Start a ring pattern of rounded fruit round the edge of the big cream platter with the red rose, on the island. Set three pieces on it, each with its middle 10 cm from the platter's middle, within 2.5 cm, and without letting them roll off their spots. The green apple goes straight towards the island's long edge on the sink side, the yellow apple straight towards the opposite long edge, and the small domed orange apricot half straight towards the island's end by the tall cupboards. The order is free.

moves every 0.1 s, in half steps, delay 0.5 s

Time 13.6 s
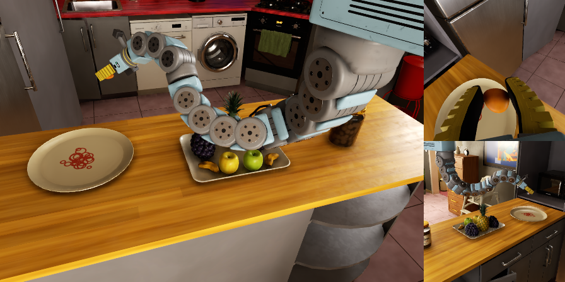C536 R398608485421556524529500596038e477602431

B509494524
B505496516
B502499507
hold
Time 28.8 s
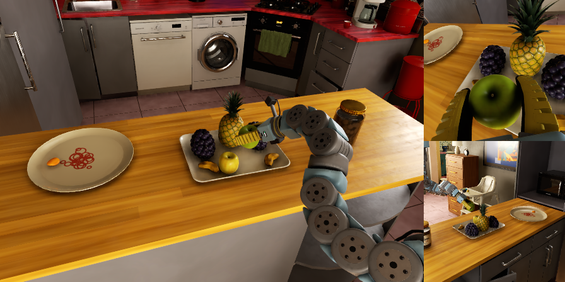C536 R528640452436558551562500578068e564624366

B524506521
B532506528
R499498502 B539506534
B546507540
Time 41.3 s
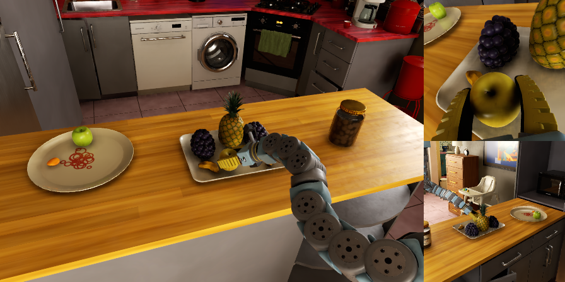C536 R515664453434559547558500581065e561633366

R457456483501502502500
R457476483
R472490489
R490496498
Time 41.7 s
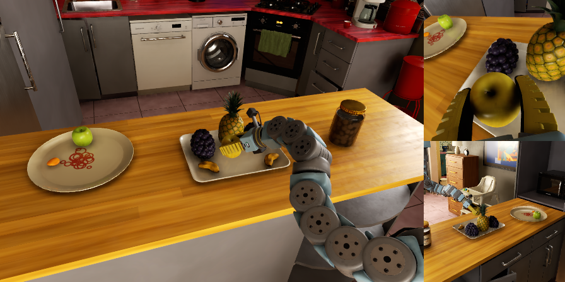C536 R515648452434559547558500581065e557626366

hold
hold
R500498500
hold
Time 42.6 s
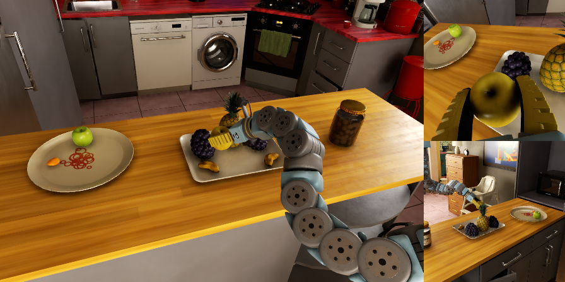C536 R506640448434558548559500581065e552624364

B511502512
B523504525
B534507537
B544508548
R499498502 B553507556
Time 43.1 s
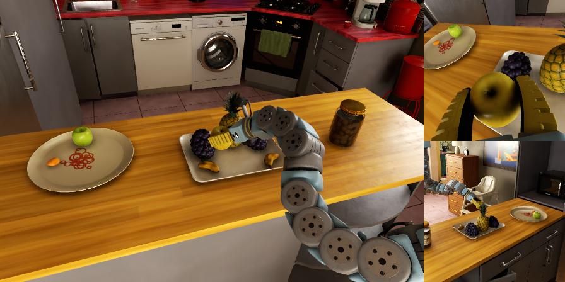C536 R505640448434558548559500581065e551624364

B559506562
B562504565
B563500566
B560497564
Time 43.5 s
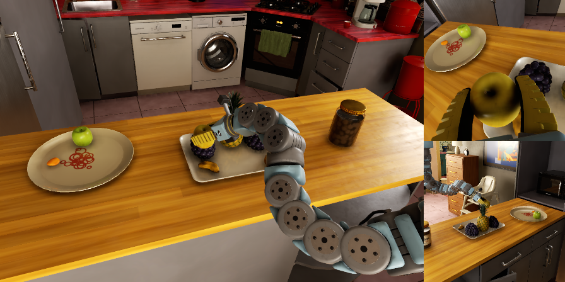C536 R483640450429558541550500587065e538624371

B555495559
B547493551
B538492542
B527493531
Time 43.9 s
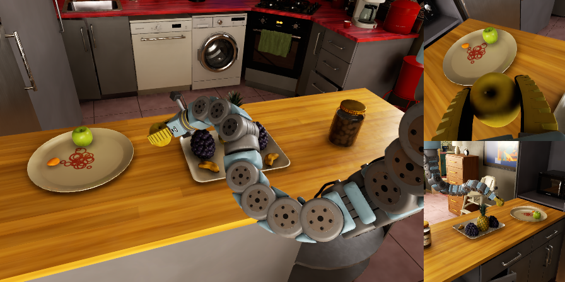C536 R446640449423558526532500595065e516623382

B516496518
hold
hold
hold
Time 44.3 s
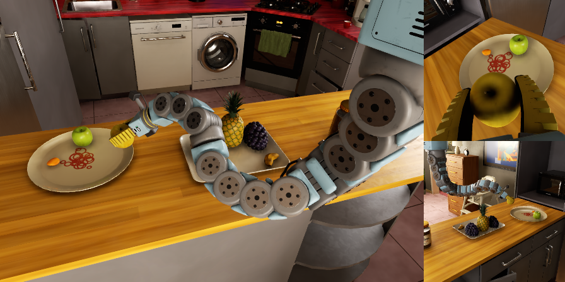C536 R420640443420558513516500599065e500623389

hold
hold
R476512494
R449526488
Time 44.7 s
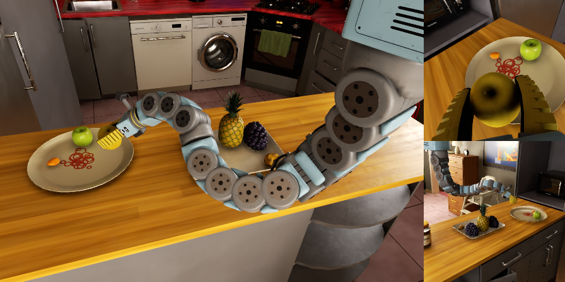C536 R416640442419558511513500599065e497623390

R432536486500500500500
R426544483
R430548484
R440552485
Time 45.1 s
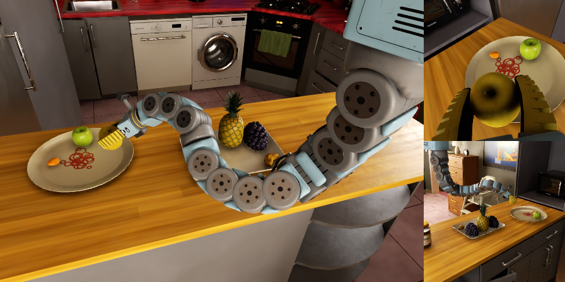C536 R414642441419558510513500599065e496624390

R452556490501498501500
R460558496
R473558500
R480552501
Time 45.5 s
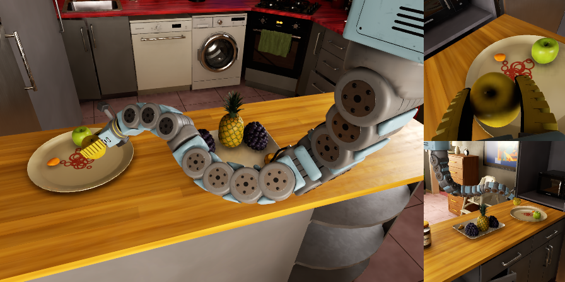C536 R398651438420559510513500599065e492626394

R489544500
R496534502
R501518499
hold
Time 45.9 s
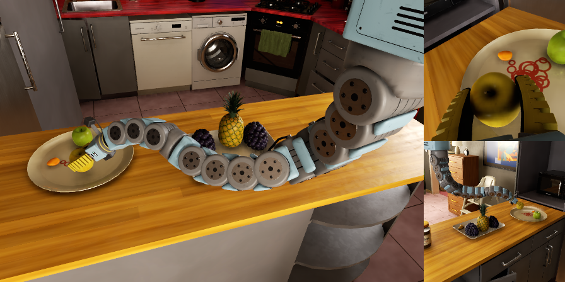C536 R389664437420559510512500599065e491629401

R500500500
hold
hold
hold
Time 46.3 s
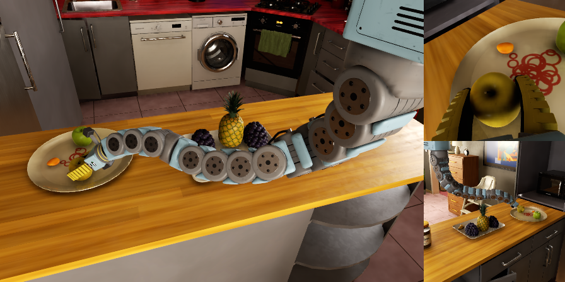C536 R387671437420559510512500599065e491631405

hold
R500500497
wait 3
R500500500500500500526
hold
hold
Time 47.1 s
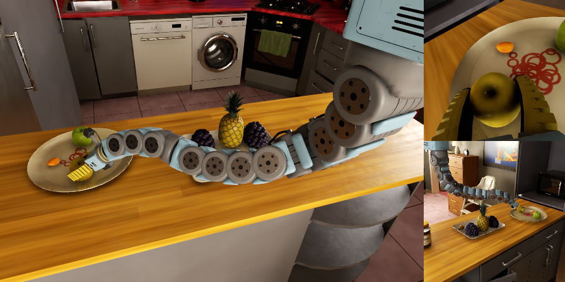C536 R387671436420559510512500599065e491631404

hold
hold
hold
R503486500
R511462500
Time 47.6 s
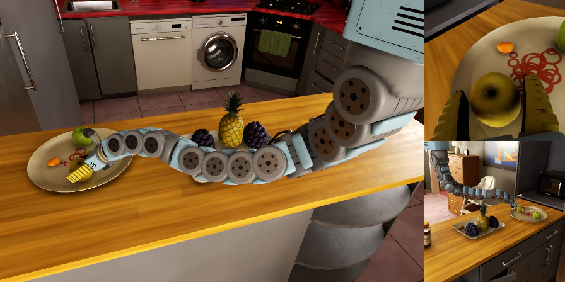C536 R387671436420559510512500599091e491631404

R518442498
R523436496
R530430497
R539430496
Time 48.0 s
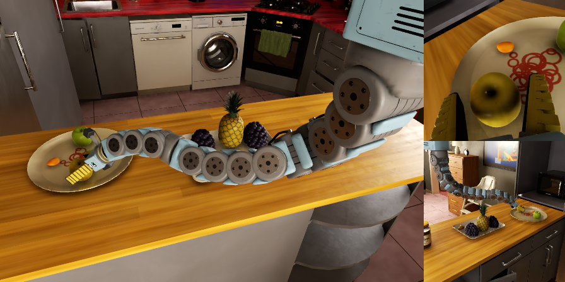C536 R388670437420559510512500599092e491631404

R551438495
R562444495500500500500
R565452492
R561464491500500500500
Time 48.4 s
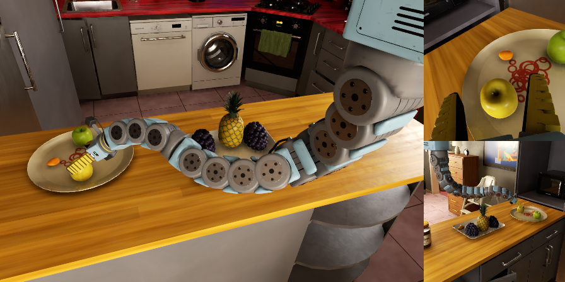C536 R393656436419558510512500599092e491627396

R549470494500498500500
R537478496500498500500
R521486498
R508494497
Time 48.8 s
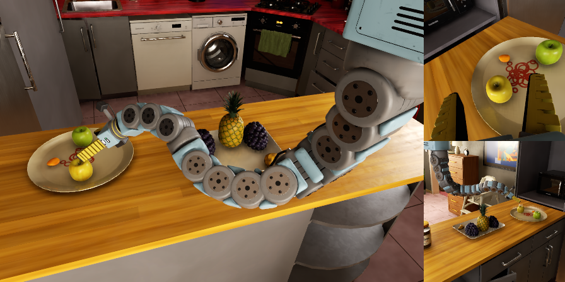C536 R406643434419558510512500599092e494623386

hold
hold
hold
hold
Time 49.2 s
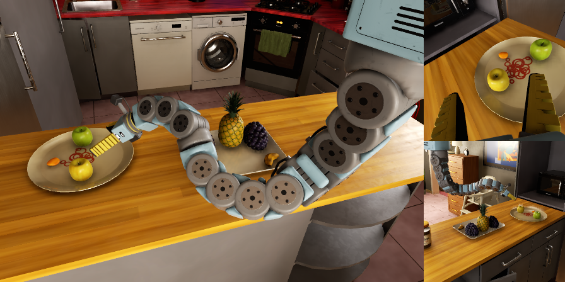C536 R415638433418557509511500599092e496621382

hold
hold
hold
hold
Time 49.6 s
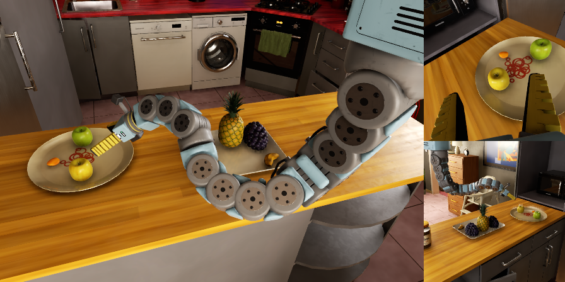C536 R415638433419557509511500599092e496621382

hold
hold
hold
hold
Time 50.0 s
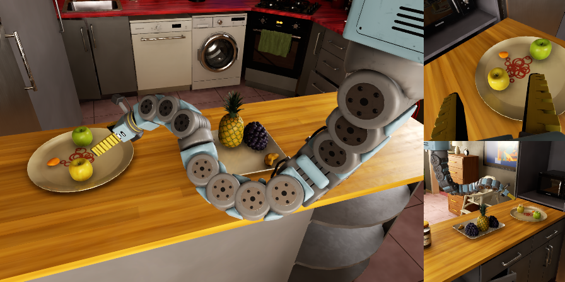C536 R415638433419557509511500599092e496621382

done
